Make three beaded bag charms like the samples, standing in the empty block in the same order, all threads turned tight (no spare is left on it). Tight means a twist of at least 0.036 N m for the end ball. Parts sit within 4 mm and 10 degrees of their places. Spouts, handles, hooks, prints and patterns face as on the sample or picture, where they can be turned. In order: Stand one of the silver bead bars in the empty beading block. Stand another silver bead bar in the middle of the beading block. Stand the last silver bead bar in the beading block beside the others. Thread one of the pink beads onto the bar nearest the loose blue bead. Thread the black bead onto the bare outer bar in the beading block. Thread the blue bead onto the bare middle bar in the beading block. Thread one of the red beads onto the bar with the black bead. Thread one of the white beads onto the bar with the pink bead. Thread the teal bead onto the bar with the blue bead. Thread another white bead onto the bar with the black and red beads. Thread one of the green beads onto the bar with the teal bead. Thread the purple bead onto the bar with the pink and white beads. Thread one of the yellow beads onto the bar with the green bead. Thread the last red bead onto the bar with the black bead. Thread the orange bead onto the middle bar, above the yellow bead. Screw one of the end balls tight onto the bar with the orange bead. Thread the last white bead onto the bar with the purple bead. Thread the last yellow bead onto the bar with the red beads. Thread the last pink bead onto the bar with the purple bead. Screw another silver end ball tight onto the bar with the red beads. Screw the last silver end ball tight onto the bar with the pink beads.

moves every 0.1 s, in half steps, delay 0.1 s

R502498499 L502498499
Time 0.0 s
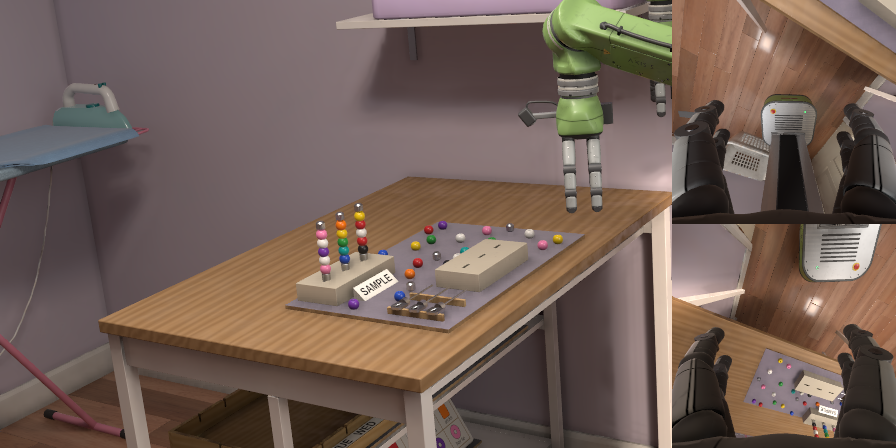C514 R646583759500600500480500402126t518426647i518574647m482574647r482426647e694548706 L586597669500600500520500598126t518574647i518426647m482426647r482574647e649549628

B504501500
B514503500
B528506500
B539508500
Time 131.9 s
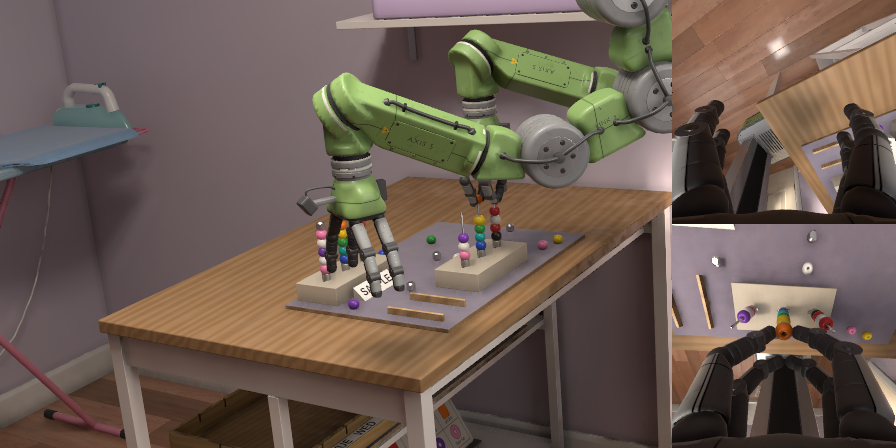C514 R557614740501600500553499585015t519485647i518516646m482509644r482492644e631571737 L498613647501600500458500591126t518574647i518426647m482426647r482574647e571575652

R503526500t500504498i499494498
R503518500t500501499i500498499
Rt500499500i500501500m500501500r500499500
Rt500499500m500502500r500498500
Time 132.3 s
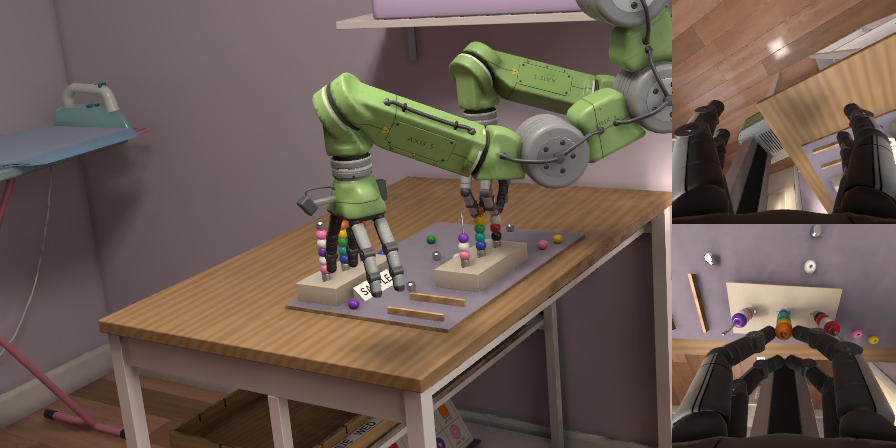C514 R557619740501600500553500585016t519484646i518517646m482509644r482492644e632574737 L498613647501600500458500591126t518574647i518426647m482426647r482574647e571575652

Rt500498500i500502500m500503500r500497500
Rt500497500i500502500m500503500r500497500
Rt500497500i500504500m500504500r500496500
Rt500497500i500502500m500506501r500493501
Rm500506502r500492502
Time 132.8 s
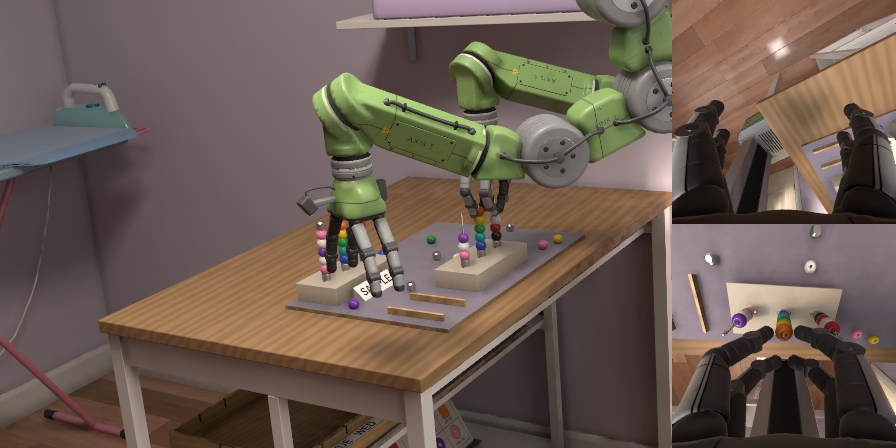C514 R557619740500600500553500585022t519481647i518520646m482512643r482489644e632574737 L498613647501600500458500591126t518574647i518426647m482426647r482574647e571575652

Rm500506502
Rm500504502r500496502
Rr500497501
Rm500502501
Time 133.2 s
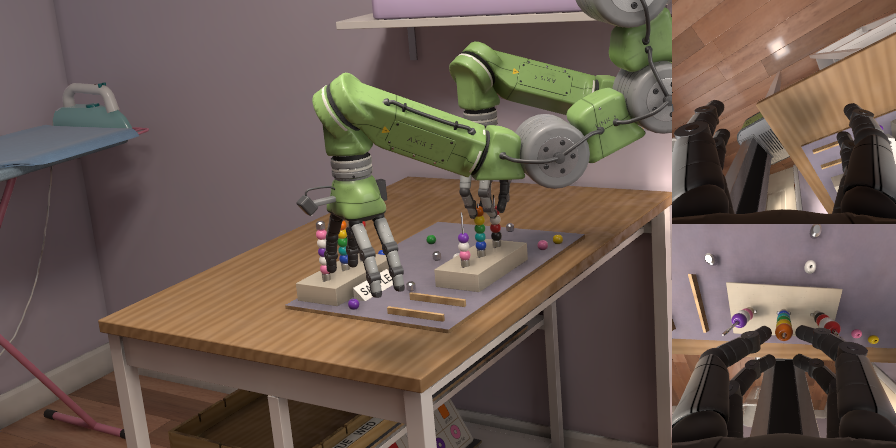C514 R557619740500600500553500585025t519479647i518521646m482519646r482481646e632574737 L498613647501600500458500591126t518574647i518426647m482426647r482574647e571575652

hold
hold
R501482504501502502500t500502500i500498500m500498500r500502500
R493464510501508502500t500505499i500493498m500493498r500508498
R475458527500524500500t500501500i500498500m500498500r500502500
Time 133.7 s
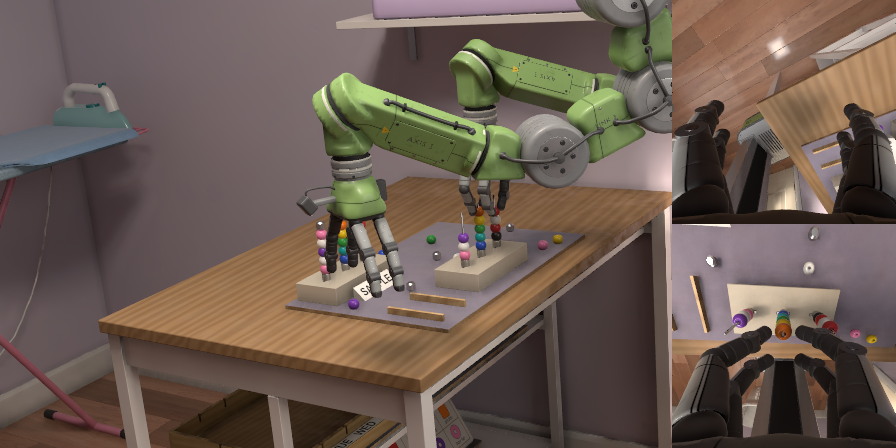C514 R557617740500600501554499584023t519480646i518520646m482519646r482480646e632573737 L498613647501600500458500591126t518574647i518426647m482426647r482574647e571575652

R458466545500542500500m500501500r500499500
R448488557498562501500i500502501m500503501r500497501
R444512560500572500500
R448534557500576500500
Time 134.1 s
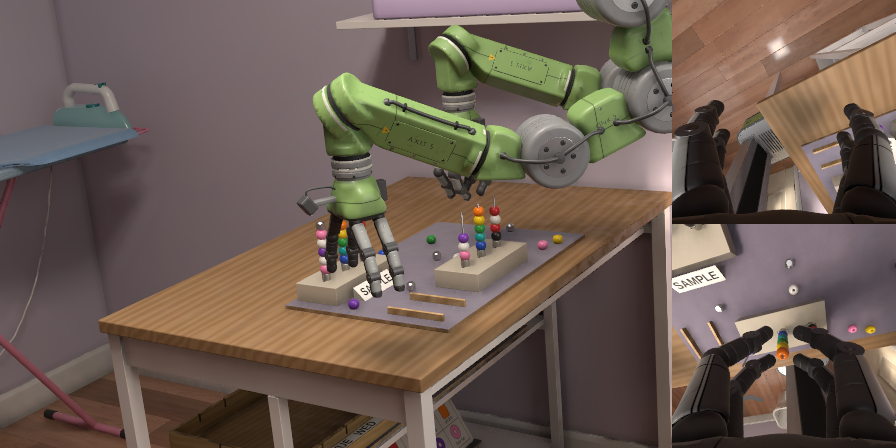C514 R548612750500600500580500561021t519481646i518518646m482519646r482482646e623570740 L498613647501600500458500591126t518574647i518426647m482426647r482574647e571575652

R451546552501578502500
R459558546502580503500
R465566540502578503500
R473578531500570503500
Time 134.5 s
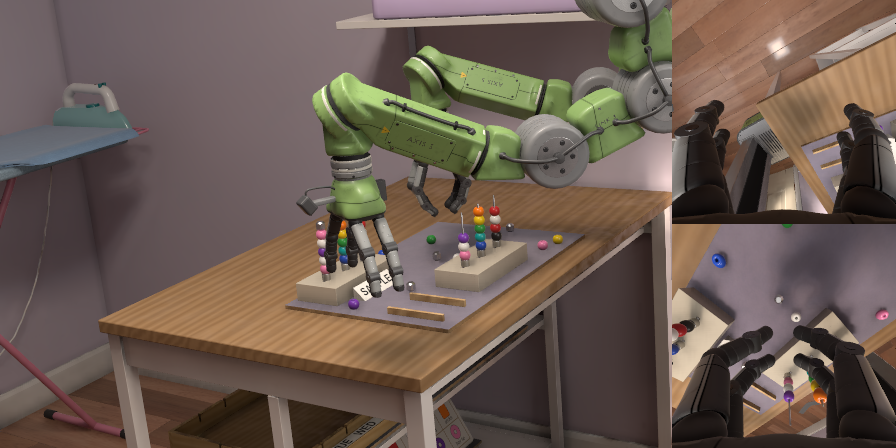C514 R537623760501600500600499508021t519481646i518518646m482519646r482481647e612575745 L498613647501600500458500591126t518574647i518426647m482426647r482574647e571575652

R480584524500560503500
R489572513501538502500
R496552505501518502500
R503528500
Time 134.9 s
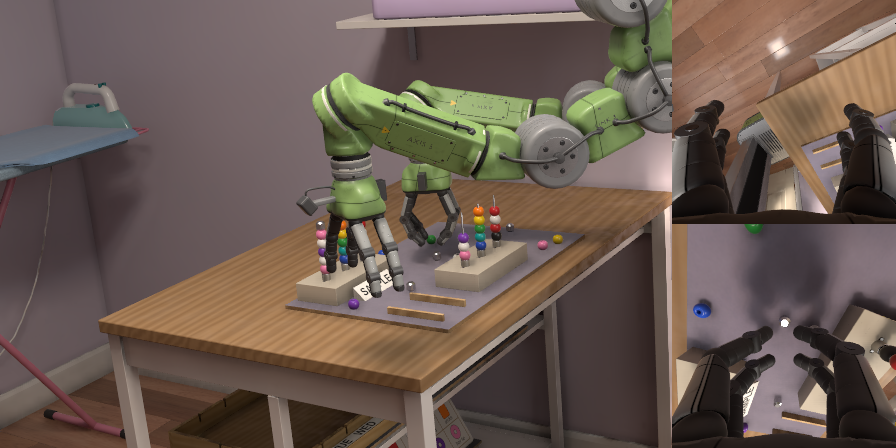C514 R533638765501600500596499473021t519481646i518518646m482519646r482481647e608581747 L498613647501600500458500591126t518574647i518426647m482426647r482574647e571575652

R504510499
hold
hold
hold
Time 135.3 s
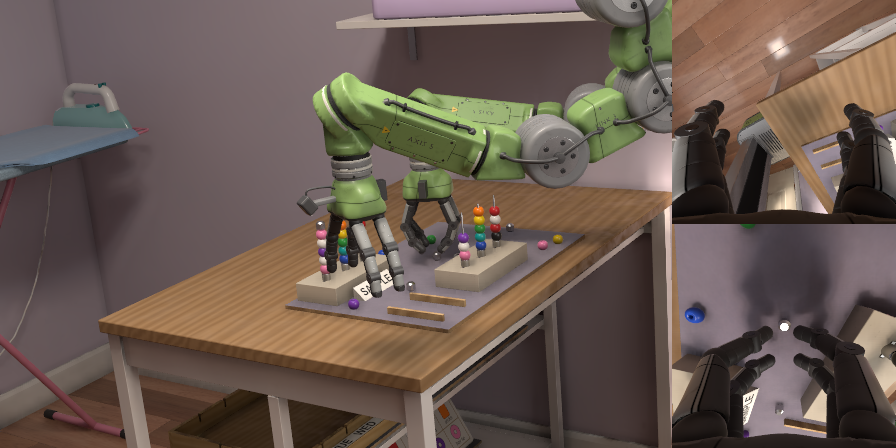C514 R533641765500600500596500471021t519481646i518518646m482519646r482481647e608582747 L498613647501600500458500591126t518574647i518426647m482426647r482574647e571575652

hold
R500498500
hold
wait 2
R504512502
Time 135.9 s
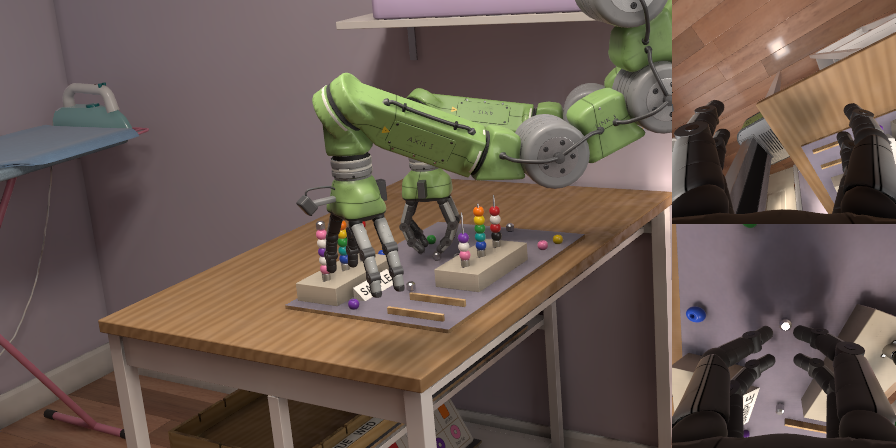C514 R533640765500600500596500471021t519481646i518518646m482519646r482481647e608582747 L498613647501600500458500591126t518574647i518426647m482426647r482574647e571575652

R506524501500502503500t500502500i500498500m500498500r500503500
R504530499t500505500i500496500m500495500r500504500
R504528499t500501500i500499500m500499500r500501500
R503518500t500504499i500494498m500494498r500506498
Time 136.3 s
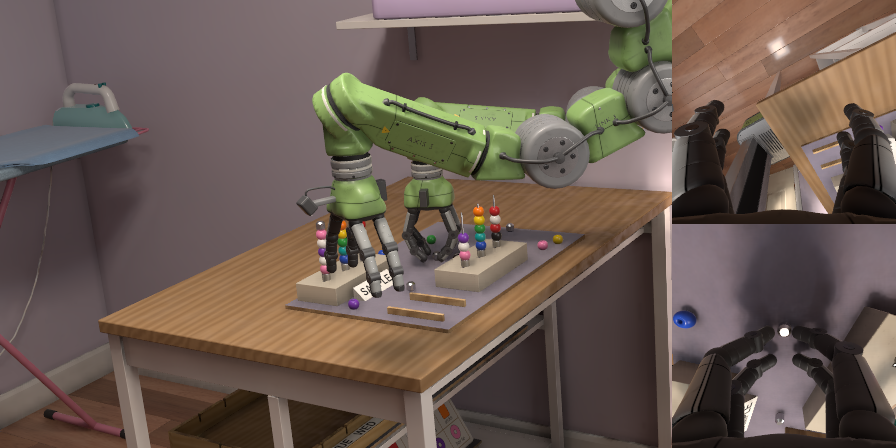C514 R533645765499600500596501471016t519484646i518516646m482516646r482484647e609584747 L498613647501600500458500591126t518574647i518426647m482426647r482574647e571575652

Rt500502500i500498500m500498500r500502500
Rt500503499i500496499m500496499r500504499
Rt500506498i500493498m500493498r500507498
Ri500491497m500492497r500508497
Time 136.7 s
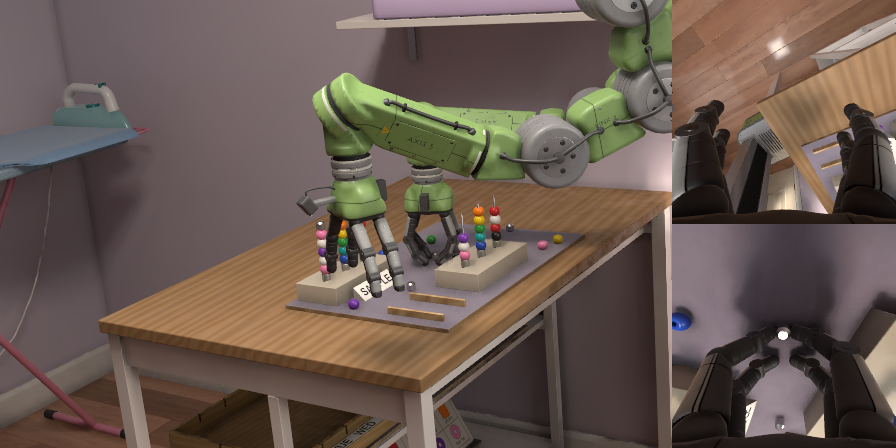C514 R533647765499600500596501471013t519485646i518514646m482513646r482487646e609584747 L498613647501600500458500591126t518574647i518426647m482426647r482574647e571575652

Rt500506498i500491497
Rt500506498i500491497m500496499r500504499
hold
hold
R504480499500496500500t500507498i500491497
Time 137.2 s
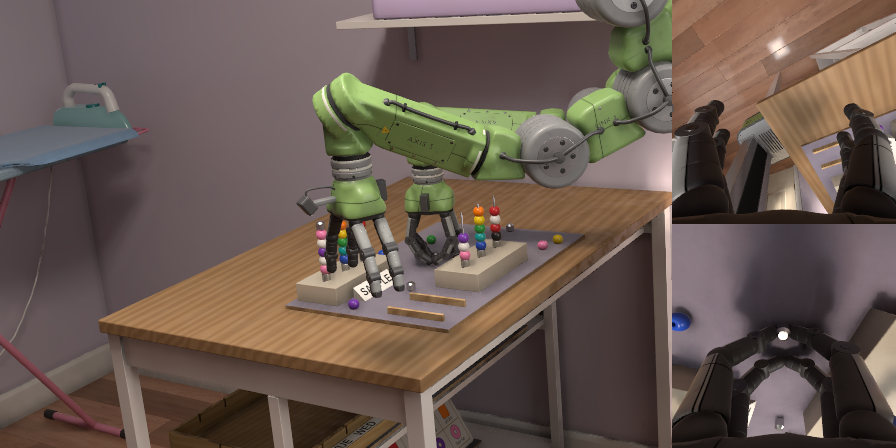C514 R533647765499600500596501471011t519486646i518513646m482507644r482493644e609584747 L498613647501600500458500591126t518574647i518426647m482426647r482574647e571575652

R505458497500490500500
R510430490500468500500
R520414483500446500500
R529412475500430500500
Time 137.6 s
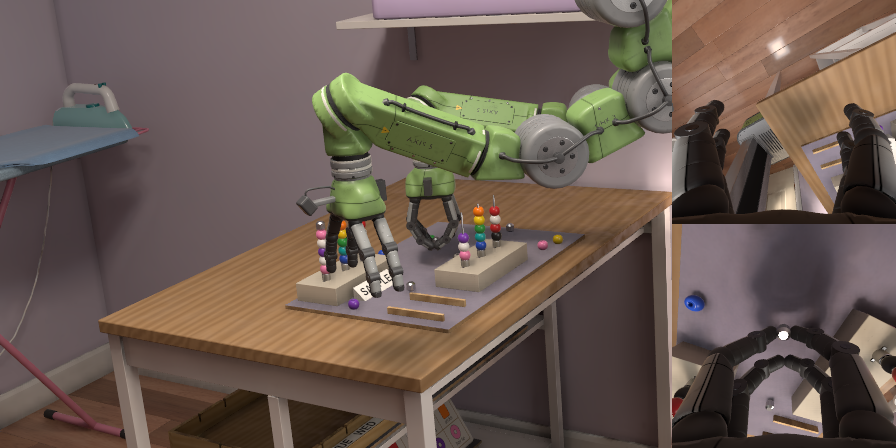C514 R535637763499600500599501486011t519486646i518514646m482507644r482493644e610583746 L498613647501600500458500591126t518574647i518426647m482426647r482574647e571575652

R532418469500422500500
R539426465500418497500
R542430460500418497500
R546436455500416497500
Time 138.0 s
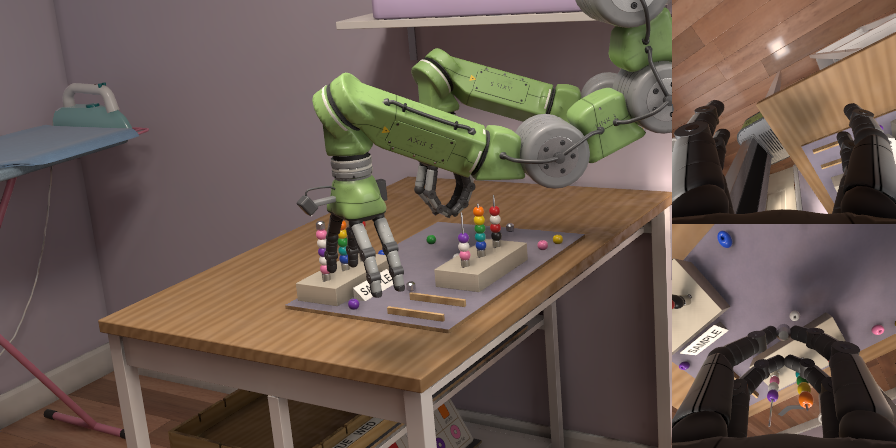C514 R542620756499600500591501541011t519486646i518514646m482507644r482493644e615578744 L498613647501600500458500591126t518574647i518426647m482426647r482574647e571575651

R553444450499418498500
R558454444499426498500
R560466442499438498500
R547488456502462499500
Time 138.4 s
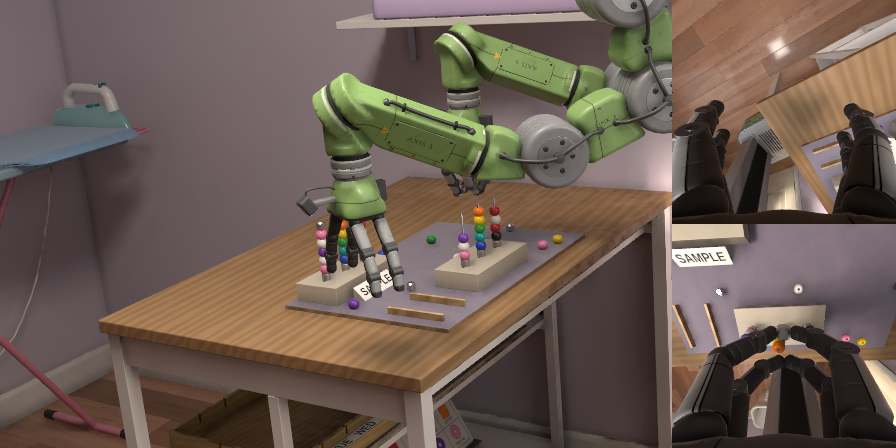C514 R552609745499600500556500583011t519486646i518514646m482507644r482493644e625571739 L498613647501600500458500591126t518574647i518426647m482426647r482574647e571575652

R532510472499482498500
R515514487499494498500
hold
hold
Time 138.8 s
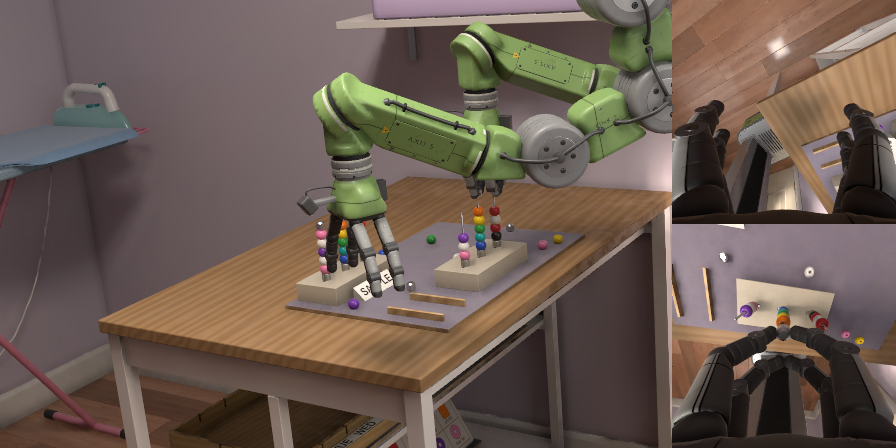C514 R557610740499600500545500589011t519486646i518514646m482507644r482493644e632570737 L498613647501600500458500591126t518574647i518426647m482426647r482574647e571575652

hold
R504508499499500498500
R504520499
R503524500
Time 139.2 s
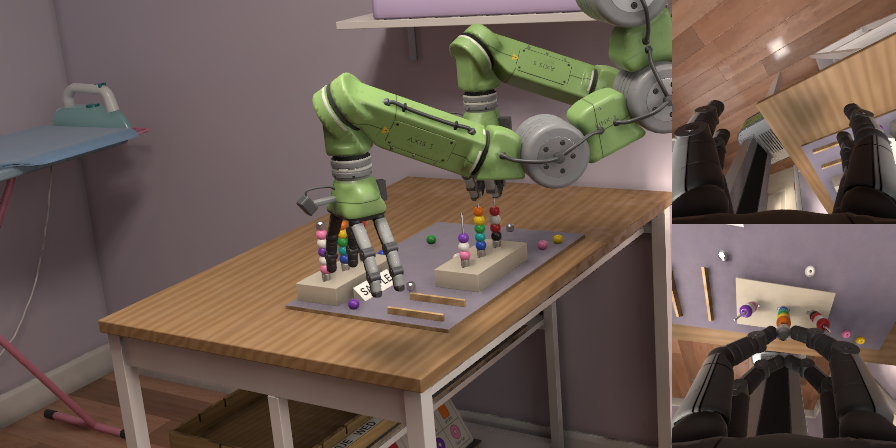C514 R558612740500600500545500589011t519486646i518514646m482507644r482493644e631571737 L498613647501600500458500591126t518574647i518426647m482426647r482574647e571575652

R501518502
R503510500
R503504500
hold
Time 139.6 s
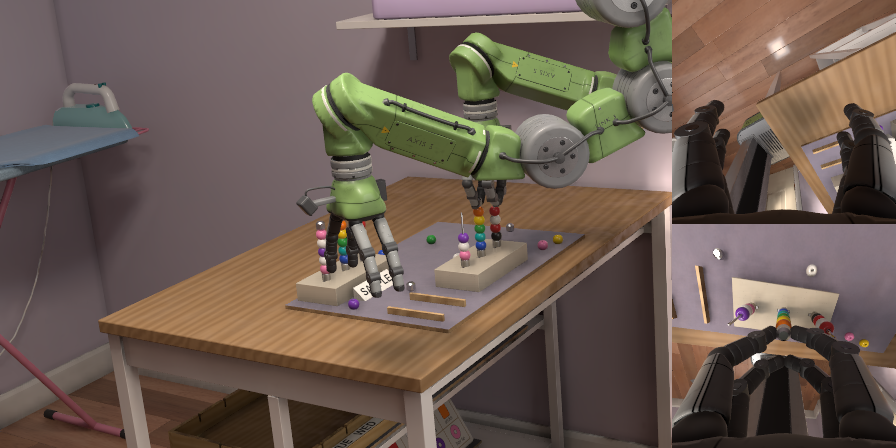C514 R557615740500600500545500589011t519486646i518514646m482507644r482493644e632573737 L498613647501600500458500591126t518574647i518426647m482426647r482574647e571575652

hold
R499500496500532500500
R497500492500566500500
R493500490500592500500e489504498
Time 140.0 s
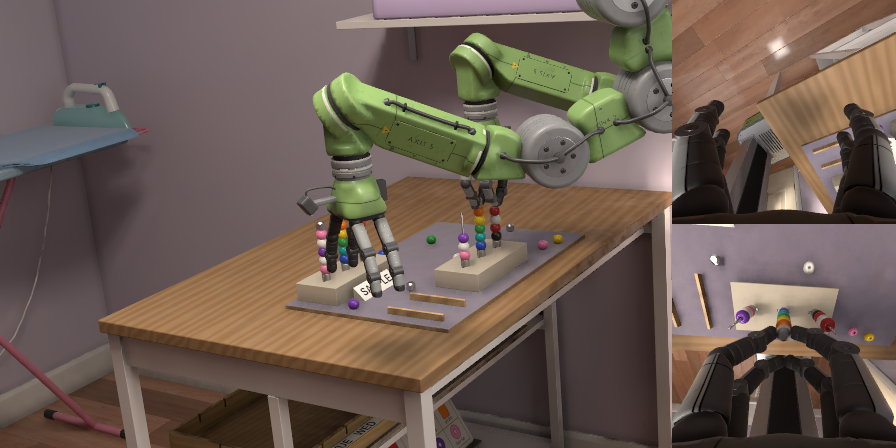C514 R557615739500600500558500581011t519487646i518514646m482507644r482493644e631573737 L498613647501600500458500591126t518574647i518426647m482426647r482574647e571575652

R490500490500606500500e486500498
R487500492500612500500e484498499
R487500495500612500500e483500500
R486500500500614500500e481504501 Le500498500
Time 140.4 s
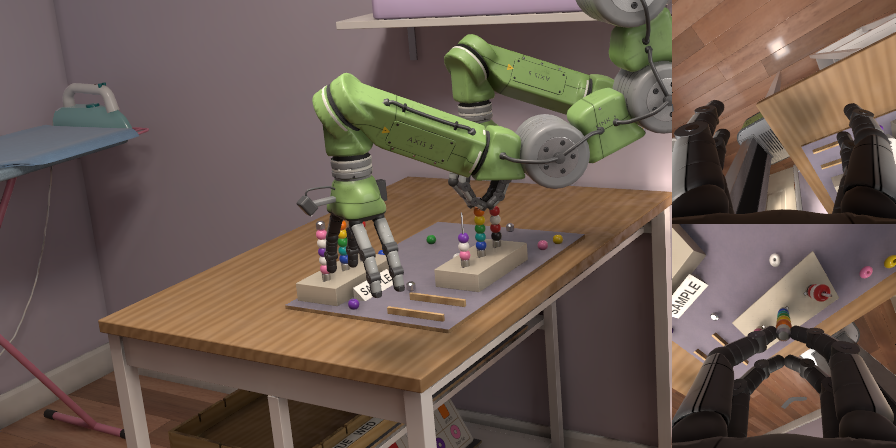C514 R554615737500600500598500519011t519487646i518514646m482507644r482493644e629574737 L498613647501600500458500591126t518574647i518426647m482426647r482574647e571575652

R485500503500614500500e481502501
R487500507500614500500e484500502
R489500508500612500500
R491500511500614500500e488502504
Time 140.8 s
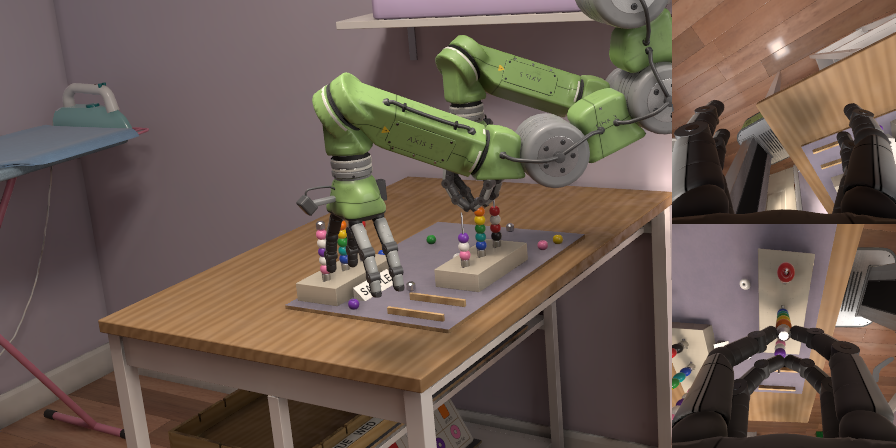C514 R551615738501600500580499441011t519487646i518513646m482507644r482493644e625574737 L498613647501600500458500591126t518574647i518426647m482426647r482574647e571575652

R492498516501614502500e491496504
R496500518501614502500e493498505
R498500518500614500500e495502506
R503498518500612500500e498502504
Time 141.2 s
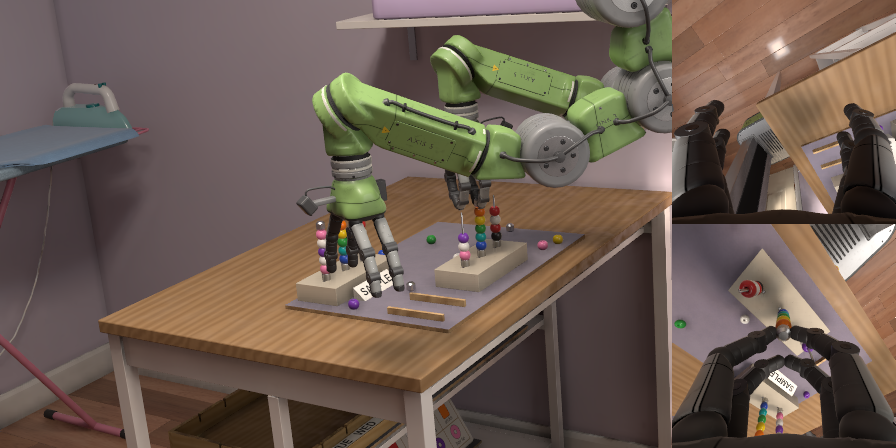C514 R549615741500600500511500401011t519487646i518513646m482507644r482493644e623574738 L498613647501600500458500591126t518574647i518426647m482426647r482574647e571575652

R507500517500612500500e501504504
R510500515501614502500e506502505
R512498513501614502500e510500503
R514498512500614500500e510498503
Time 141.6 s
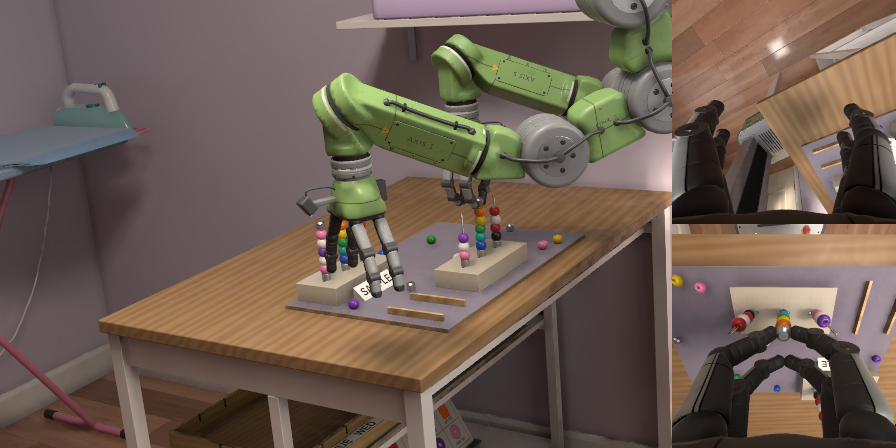C514 R550615745500600500434500424011t519487646i518513646m482507644r482493644e623575739 L498613647501600500458500591126t518574647i518426647m482426647r482574647e571575652

R517500510500614500500e511500502
R519500506500612500500e516502501
R520500503500612500500e514502500
R519500499500614500500e514504500
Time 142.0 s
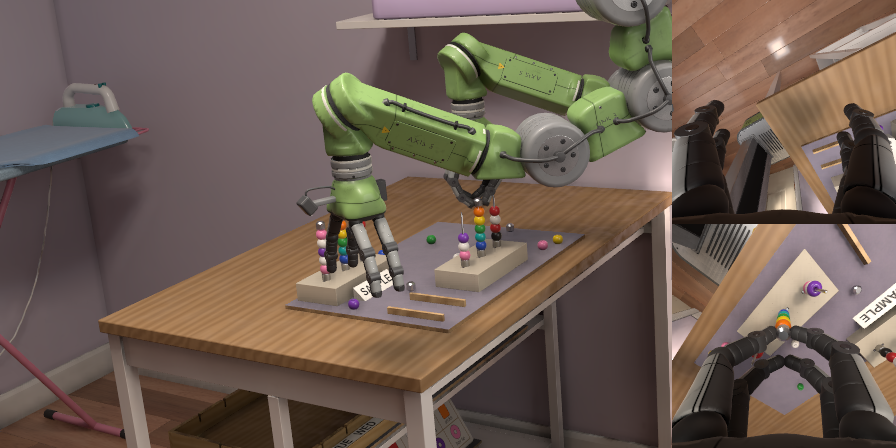C514 R553615746500600500400500496011t519486646i518513646m482507644r482493644e626575739 L498613647501600500458500591126t518574647i518426647m482426647r482574647e571575652

R518498494500612500500e512508499
R515498494500600500500
R513500493500582500500t500504498i500493497
R508500497500548500500t500502500i500497500m500499500r500501500
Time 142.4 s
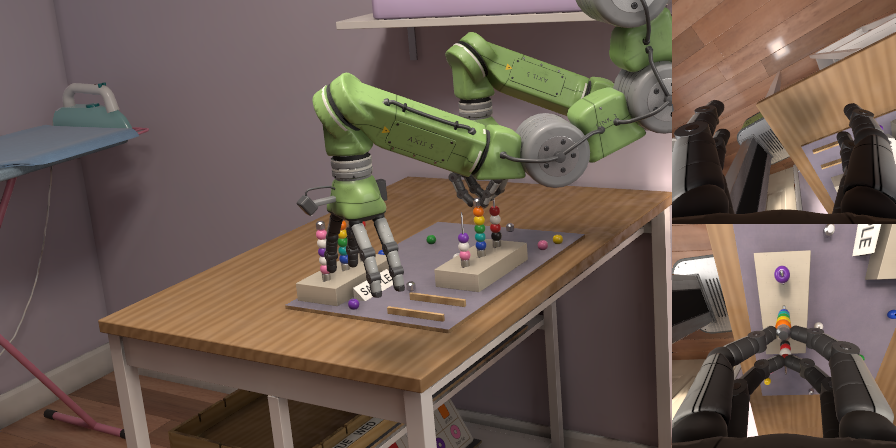C514 R556615745500600500425500566011t519486646i518513646m482507644r482493644e629577739 L498613647501600500458500591126t518574647i518426647m482426647r482574647e571575652

R504500499500518500500t500499500i500501500m500501500r500499500
R503500500t500499500m500502500r500498500
Rt500498500i500502500m500502500r500498500
Rt500498500i500503500m500503500r500497500
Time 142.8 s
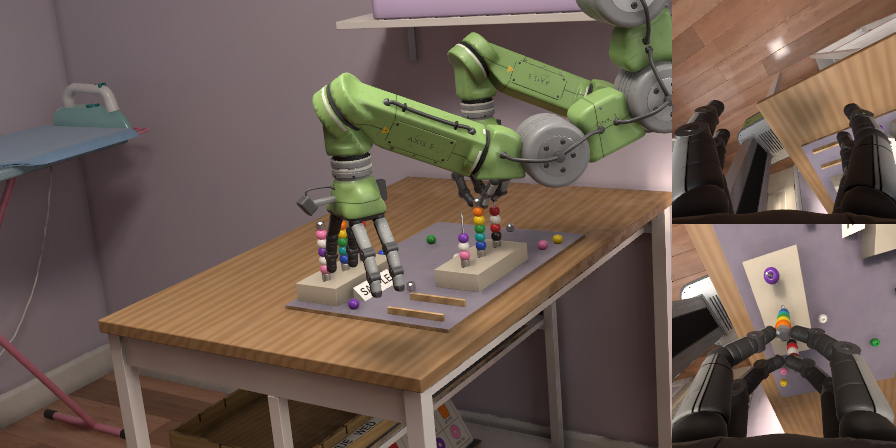C514 R557615745500600500436500576014t519485647i518515646m482508644r482492644e629578739 L498613647501600500458500591126t518574647i518426647m482426647r482574647e571575652

Rt500497500i500503500m500503500r500497500
Rt500498500m500505501r500495501
Rm500506502r500494502
Rm500506502r500494502
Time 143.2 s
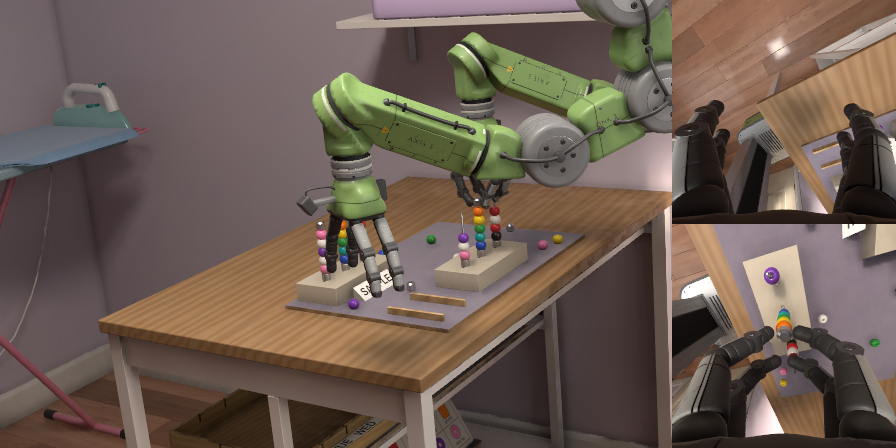C514 R557615745500600500435500576019t519482647i518518646m482512645r482488645e629578739 L498613647501600500458500591126t518574647i518426647m482426647r482574647e571575652

Rr500495501
Rm500503501
hold
hold
R498496504500466500500m500501500
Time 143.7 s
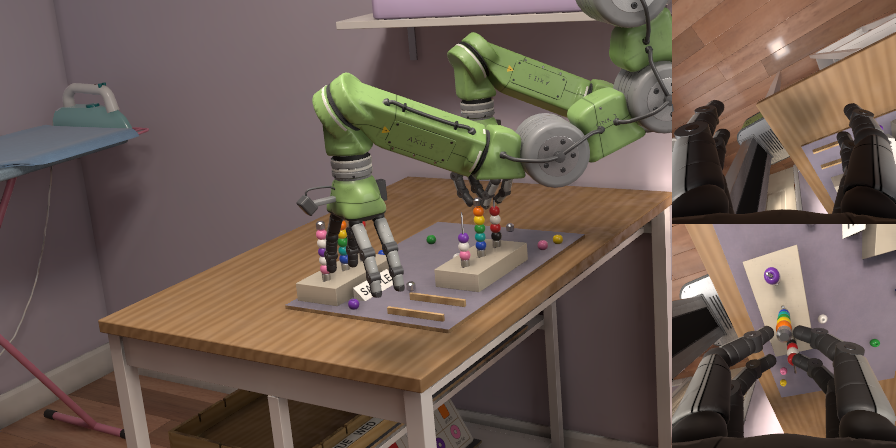C514 R557615745500600500435500576020t519482647i518518646m482517646r482482646e629578739 L498613647501600500458500591126t518574647i518426647m482426647r482574647e571575652

R493494507500432500500
R489492508500406500500
R486492508500390500500
R485494503500384500500
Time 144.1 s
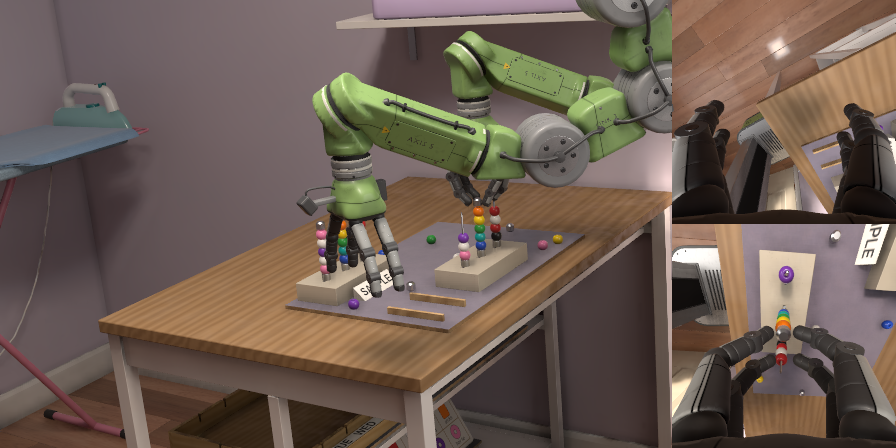C514 R555615746501600500410501543020t519482647i518518646m482518646r482482646e628575739 L498613647501600500458500591126t518574647i518426647m482426647r482574647e571575652

R484498499500384500500e490474500
R485498496500382500500
R487498492498382501500
R490500490498384501500
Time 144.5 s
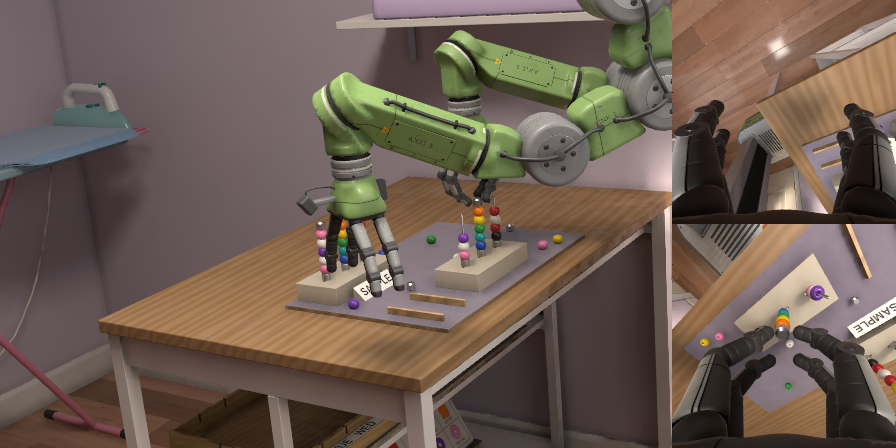C514 R551614746501600500408501461020t519482647i518518646m482518646r482482646e625569739 L498613647501600500458500591126t518574647i518426647m482426647r482574647e571574652

R491498487501384502500
R494498485501384502500e497494495
R498498484500382500500e497498495
R503498483500382500500e499502496
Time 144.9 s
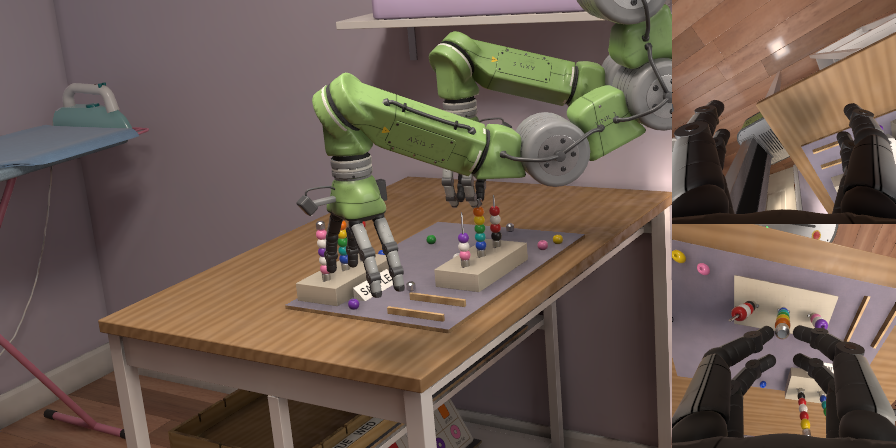C514 R549614743500600501469501405020t519482647i518518646m482518646r482482646e624567738 L498613647501600500458500591126t518574647i518426647m482426647r482574647e571575652

R506498484500382500500e504500495
R510498483500384500500e507504495
R511498485500384500500e508506497
R516500488500382500500e510506497
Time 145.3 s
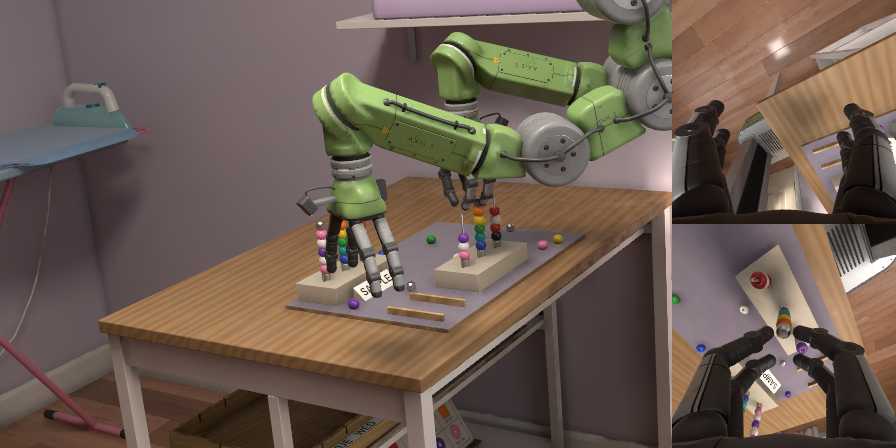C514 R549614740500600501551501414020t519482647i518518646m482518646r482482646e625567737 L498613647501600500458500591126t518574647i518426647m482426647r482574647e571575652

R519498492500382500500e513504498
R519498496500384500500e514504500
R519498499500384500500e513506501
R520498503500382500500e513506501
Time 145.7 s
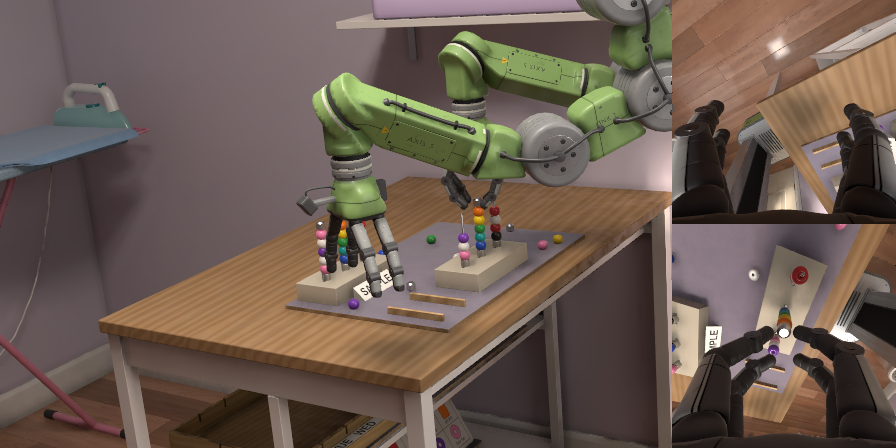C514 R552614738499600500598501482020t519482647i518518646m482518646r482482646e628568737 L498613647501600500458500591126t518574647i518426647m482426647r482574647e571575652

R521500505500382500500e514504502
R519502509500382500500e511504502
R515504511500384500500e510506503
R512504513500396500500e507502503
